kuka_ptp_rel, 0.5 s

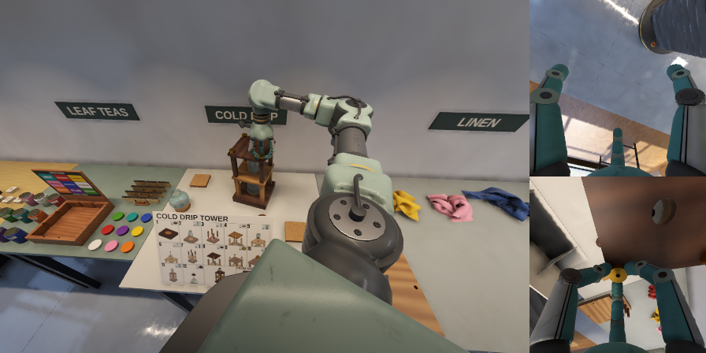R joints 87 82 -83 91 128 -115 163, 404 -560 339, -1 0 -100, -43 -90 0, 22, tips 0 -18 146, 17 10 146, -17 9 146. L joints 110 26 68 127 33 109 79, 96 539 450, 0 0 -100, 0 -100 0, 142, tips 0 82 147, 71 -41 147, -71 -41 147. Torso joints 495. Base. Head -57 43. Camera 70 -70 776, 40 -61 -69, -84 -55 0

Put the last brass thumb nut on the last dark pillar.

R: PTP_REL {A1 -0.44, A2 -0.14, A3 0.32, A4 -0.18, A5 -0.09, A6 0.13, A7 -3.53}
R: GRIP(26.9)
R: SET_thumb({thumb_x -1.0, thumb_y -12.5, thumb_z 4.0})
R: SET_index({index_x 11.9, index_y 7.0, index_z 5.0})
R: SET_middle({middle_x -9.8, middle_y 7.9, middle_z 4.0})
